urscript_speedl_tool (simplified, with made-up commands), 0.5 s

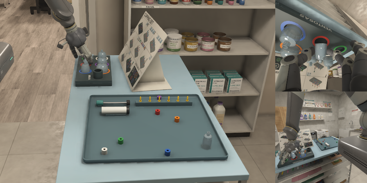R -239 640 1580, 34 91 22, -51 -1 86, 31, tips 0 -29 176, 30 94 176, 0 25 178, -30 95 176. Base. Camera 703, 1 46 89, 100 -3 0

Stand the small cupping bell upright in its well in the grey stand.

speedl(in_tool([0.005, 0.002, 0.010, -0.01, 0.00, 0.00]), a=5)
rq_move(228)
set_thumb([0.000, 0.000, 0.000])
set_index([0.000, 0.000, 0.000])
set_middle([0.000, 0.000, 0.000])
set_ring([0.000, 0.000, 0.000])
set_base([0.000, 0.000, 0.000])
